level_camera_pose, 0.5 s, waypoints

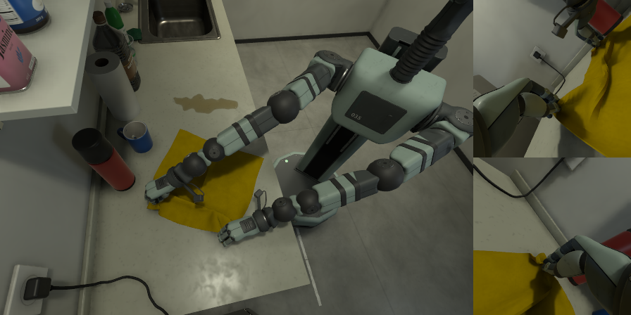R -207 728 239, -28 95 -12, -89 -30 -35, 0, tips 11 33 105, 15 43 106, 3 41 105, -10 38 102. L 9 722 132, -54 81 -24, 74 59 32, 0, tips 12 -38 104, 19 -43 106, 4 -40 105, -10 -38 103. Camera 755, 6 87 49, 100 -7 0
R448682310472595488411470465000t500500500i500500500m500500500r500500500 L502680283446581476574559532000t500500500i500500500m500500500r500500500

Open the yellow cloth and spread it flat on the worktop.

R448685308471595487412468464000t503518493i501488495m500496498 L502684281446580475573560533000t502486494i497511496m500503498r500499500
